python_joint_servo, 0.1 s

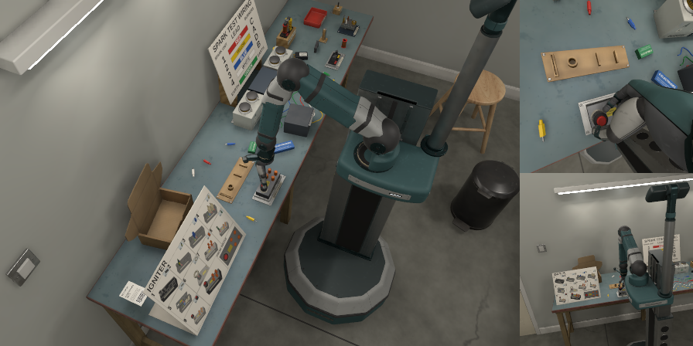R joints 86 55 117 7 60, 124 -376 76, 50 34 -80, -66 -45 -60, 20, tips 15 22 124, 15 71 125, 6 43 74. Torso joints 791. Base. Camera 1058 29 1614, -52 -24 -82, -41 91 0
arm.servo_j([1.498, 0.961, 2.050, 0.128, 1.044])
arm.gripper.move(0.020)
arm.move_thumb(0.015, 0.022, 0.124)
arm.move_index(0.015, 0.071, 0.125)
arm.move_middle(0.006, 0.043, 0.074)
torso.move(0.791)
base.move(0.000, 0.000, 0.000)

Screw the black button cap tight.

arm.servo_j([1.488, 0.970, 2.009, 0.160, 0.757])
arm.move_middle(0.006, 0.044, 0.075)
